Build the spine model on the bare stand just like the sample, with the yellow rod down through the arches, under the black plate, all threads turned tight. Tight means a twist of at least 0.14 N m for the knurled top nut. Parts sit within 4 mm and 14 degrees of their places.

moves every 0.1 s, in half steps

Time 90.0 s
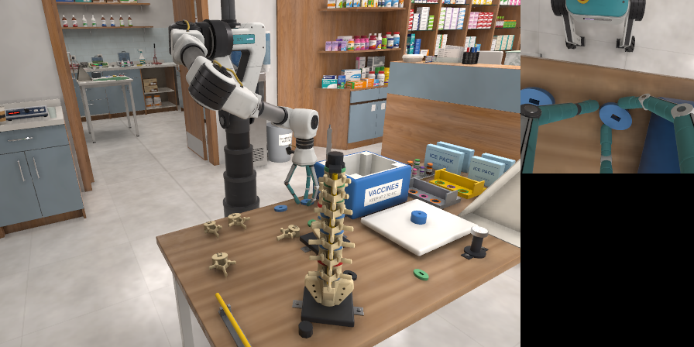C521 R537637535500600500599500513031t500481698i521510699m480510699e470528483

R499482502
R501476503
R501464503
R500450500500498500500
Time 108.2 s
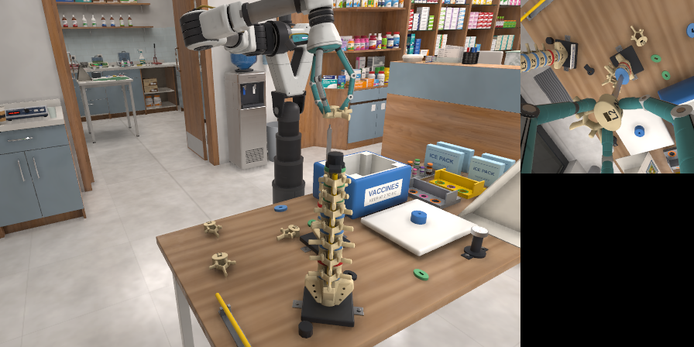C521 R545543469512597480551512585035t500477699i521512699m479512700e458493528

R496546503498498499500
R500540504
R501538503
R500542504e492512503
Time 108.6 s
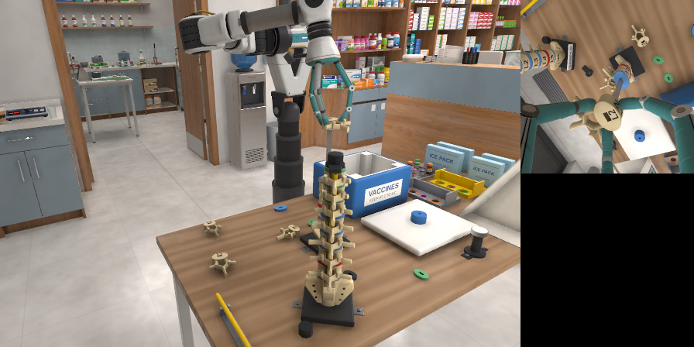C521 R544551469512597479551512585035t500477699i521512699m479512700e456496528

R501560503e492516503
R501582503
R501608503
R500620504
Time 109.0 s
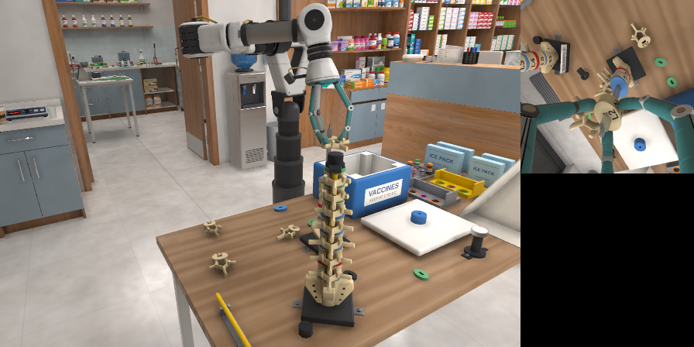C521 R544565469512597479551512585035t500477699i521512699m479512700e456499529

R500616504i493495498m509494497
R500602504
R501576503
R501554503
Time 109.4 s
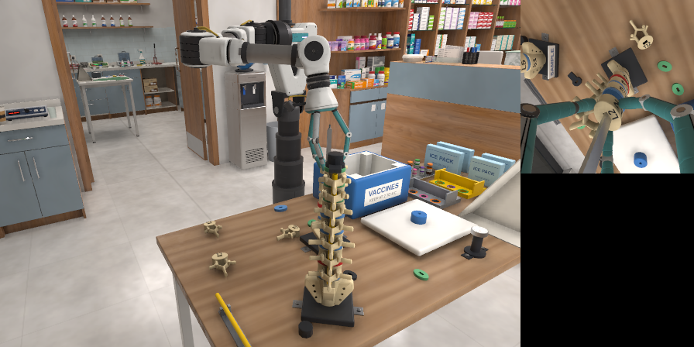C521 R545581469512597479551512585035t500477699i521512699m480512699e455505529

R501530503
R500514504
hold
hold
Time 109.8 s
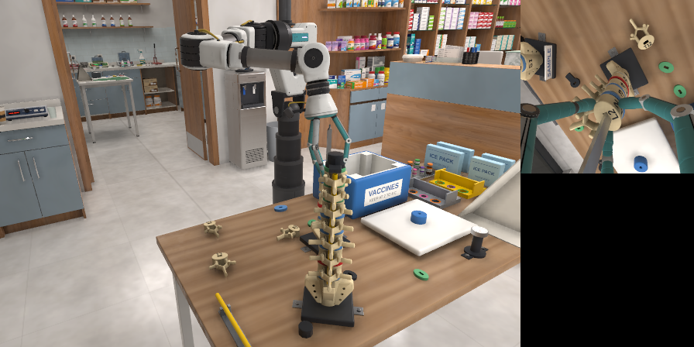C521 R545584469512597479551512585035t500477699i521512699m480512699e455507529

hold
Rt500503499i497498499m505497498
R499492502t500501500i500500501m500500501
R498478504t500499500i501501500m499500500e495488502
R495462511t500498500i501501500m499501500
R484450534t500497500i502501499m498501499
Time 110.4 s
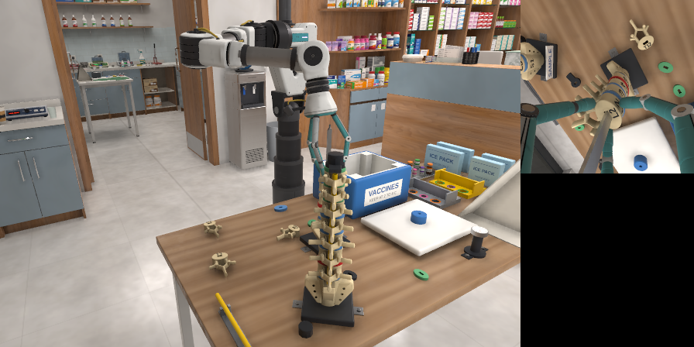C521 R544582469512597479551512585038t500475699i522512700m478513700e455506529

R471450561500504500500t500497500i503501500
R455468585504518497500t500492500i507504500m493504500
R450494596509534495500t500491500i508505500m492504500
R453522588512554493500
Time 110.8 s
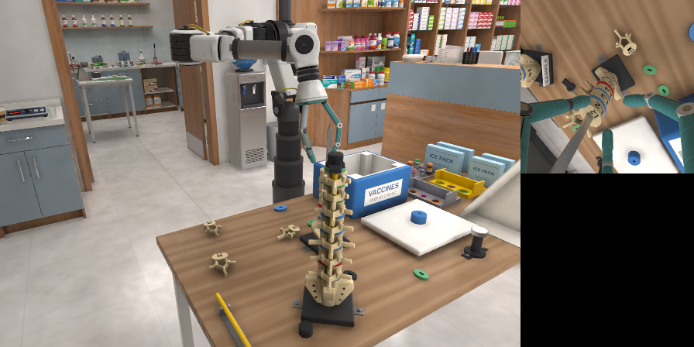C521 R538577480512597479557510581054t500466699i529516699m471517699e446504534

R464540576515568492500
R471552561516576490500
R474556554516580490500e473508518
R476558555516582490500
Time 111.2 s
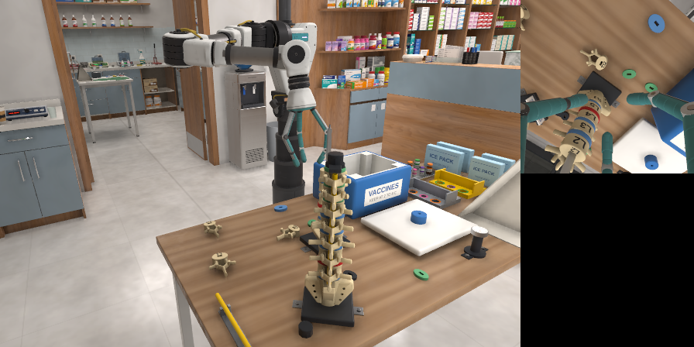C521 R532584491510598483584501554060t500464699i532518699m469518699e440506537

R476558555515582492500
R476558555515584492500
R475558552514584494500
R475558552513584495500
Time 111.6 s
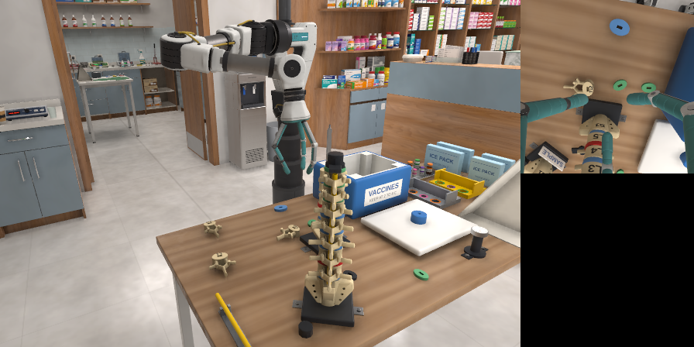C521 R529593498508599487599494516060t500464699i532518699m469518699e437508539

R475560552513584495500
R477560553513584495500
R476560555512584497500
R475558552512584499500
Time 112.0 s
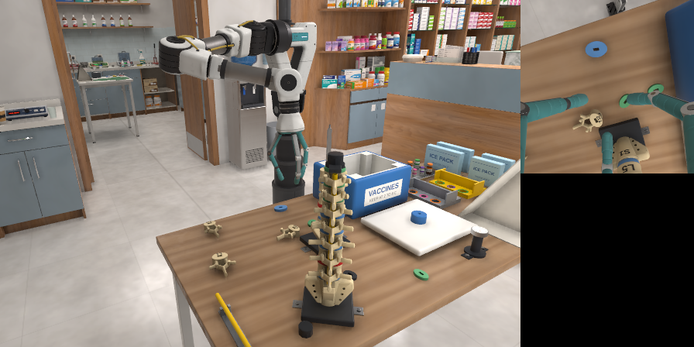C521 R524604507505600492593493464060t500464699i532518699m469518699e436511541

R475558552510584498500
R475558552509584500500e489510510
R475558552509584500500e489510510
R475562552508584502500e492512507
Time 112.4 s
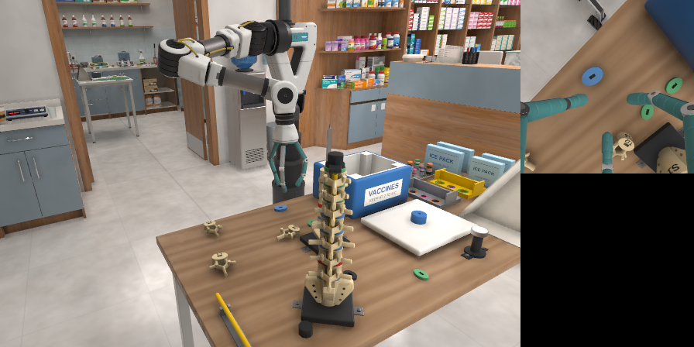C521 R519614516502600496567496426060t500464699i532518699m469518699e434513542

R478566550508580502500e495516506
R483570541506560501500
R490566526504540502500
R495548515
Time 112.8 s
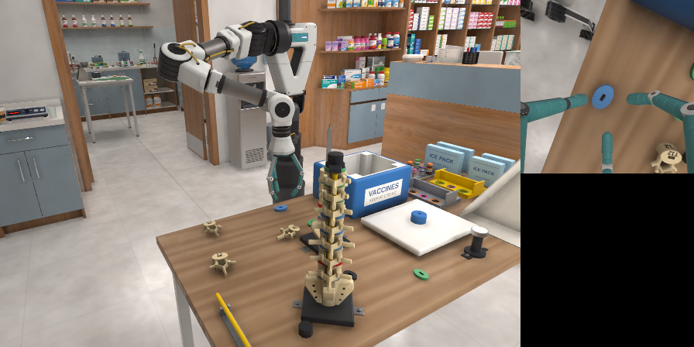C521 R516625522500600499536499407060t500464699i532518699m469518699e434516543

R498526508
hold
hold
hold
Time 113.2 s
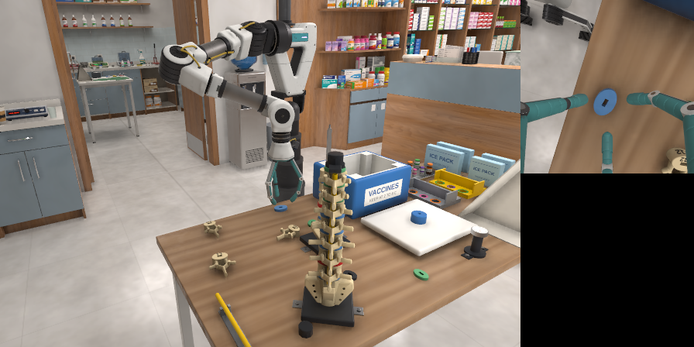C521 R516628523500600500533500406060t500464699i532518699m469518699e435517542

hold
R499512502t500505500i496498500m504498500
R499526502501498498500
R501538503t500505500i496498500m504498500
R501542503t500505500i496498500m504498500
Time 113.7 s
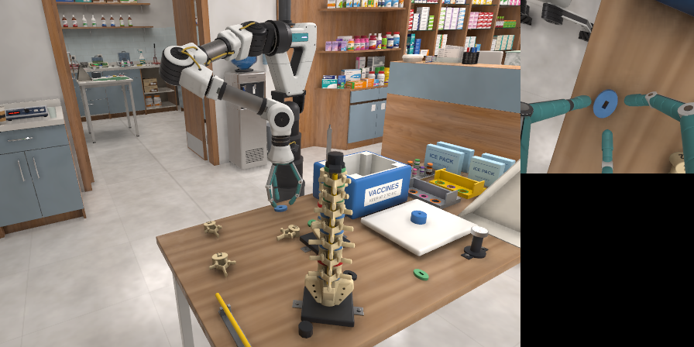C521 R516632523500600500533500406051t500469699i528516699m472516699e436519542

R501536503t500505500i496498500m504498500
R501526503t500505500i496498500m504498500
R501514503t500505500i496498500m504498500
Rt500505500i496498500m504497500
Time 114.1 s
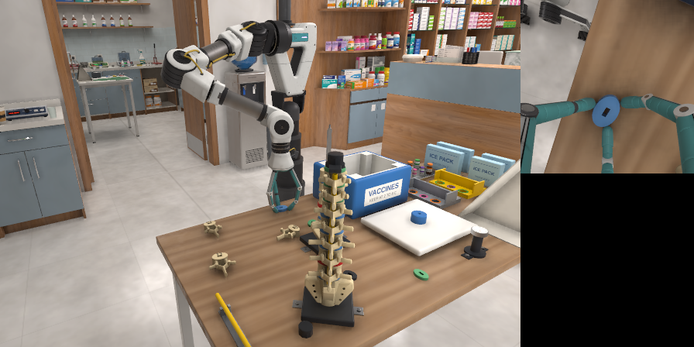C521 R516637523500600500534500406040t500475699i524514699m477514699e437521542

Rt500505500i496498500m504497500
Rt500499500i501500500m499500500
Rt500504499i495497499m505497499
Rt500507498i491494497m509495497
R501494503
R501488503t500507498
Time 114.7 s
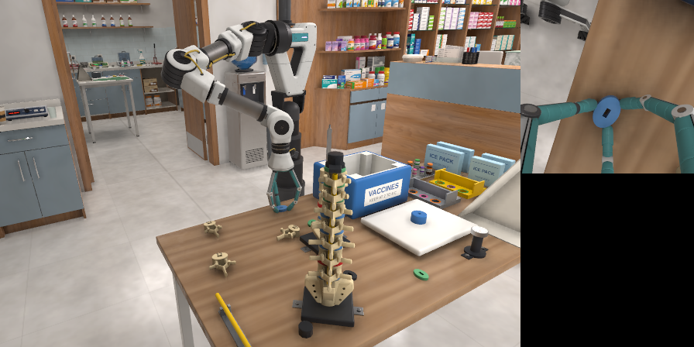C521 R516637523500600500534500406034t500478699i521513699m479512699e437521542

R501480503
R499474502
R499464502
R502450501
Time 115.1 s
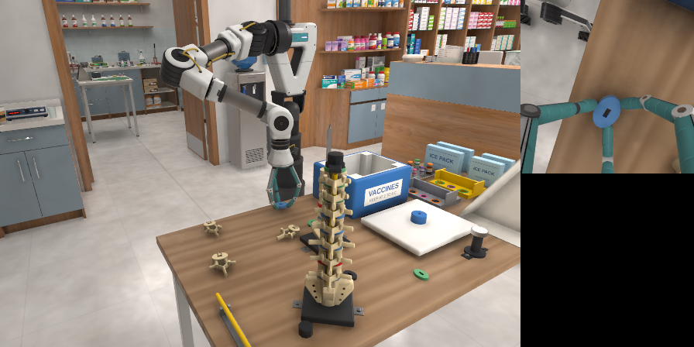C521 R516633523500600500534500406034t500478699i521513699m479513699e436519542

R507426490
R515404478500498500500
R524388460500496500500
R529382449502494501500e509464486
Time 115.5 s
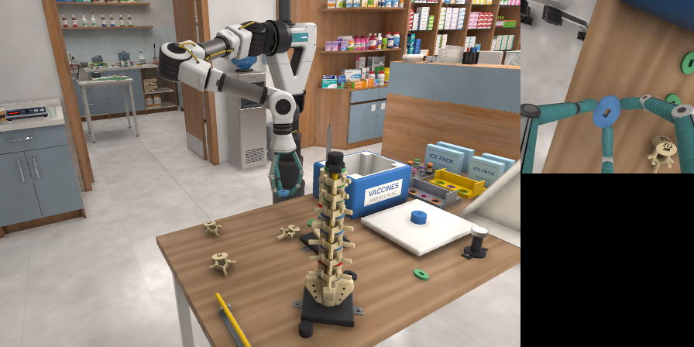C521 R517621520501600500534499406034t500478699i521513699m479513699e434515543

R533378440
R537376436501494503500
R537376436499494502500
R536376435500494500500m507494498
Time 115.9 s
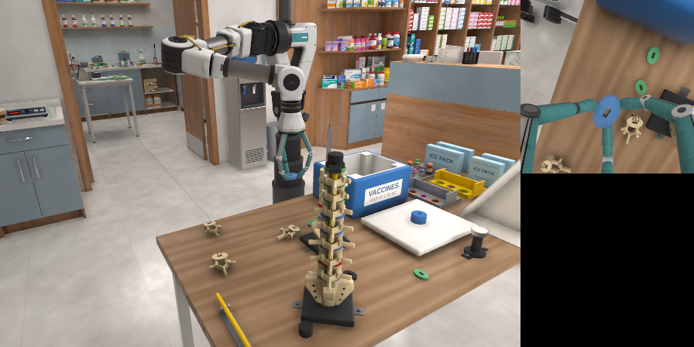C521 R524599508500600500538500407034t500478699i521513699m479513699e438510539

R536376435500494500500
R536376435500494500500
R537376436500494500500e542470472
R537376436500494500500e548464470
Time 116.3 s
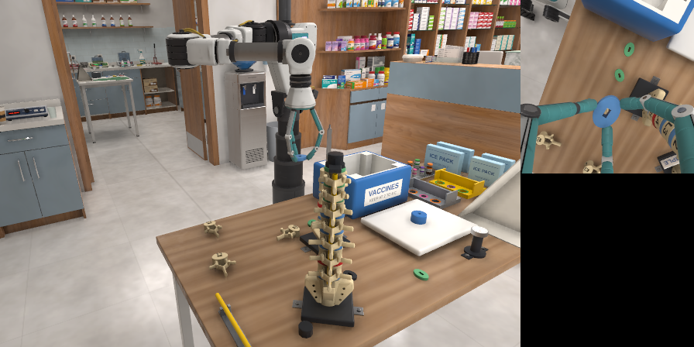C521 R529583498501600500540500408034t500478699i521513699m479512699e444506535

R537376436499494502500
R536376435499494502500
R536376435499494502500
R535376437500494500500
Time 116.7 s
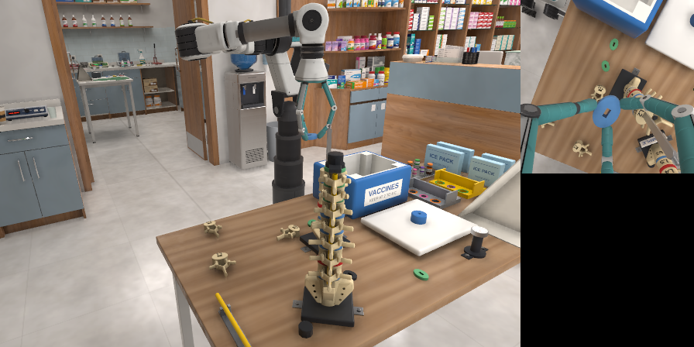C521 R535561486500600500544500410034t500478699i521513699m479512699e453501530

R537376438500494500500
R537376438500494500500e574454476
R537378438499494502500e579448478
R535386441497494501500e580440481
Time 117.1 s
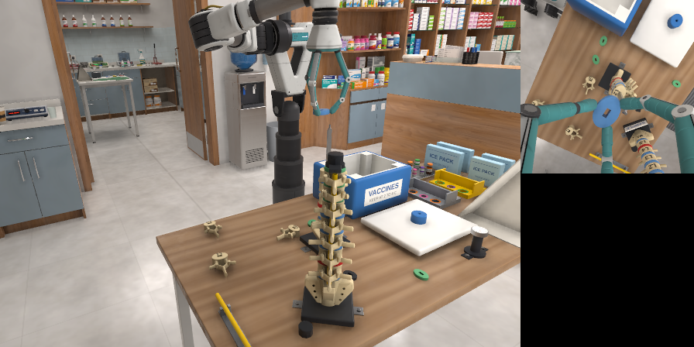C521 R540544477500600501546501411034t500478699i521513699m479512699e465493525

R528418451e563448488
R523450462e545462495
R513476477498498499500i493493498m508496498e526478497
hold
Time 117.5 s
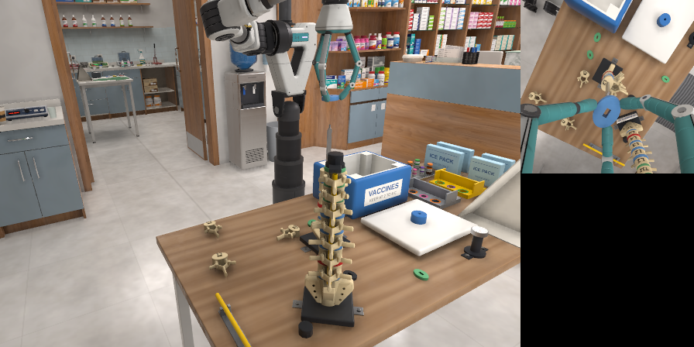C521 R544534469500600500548500412034t500478699i521512699m479513699e474486524

hold
hold
hold
R502516505i491495497m507494498
R501534507500502500500
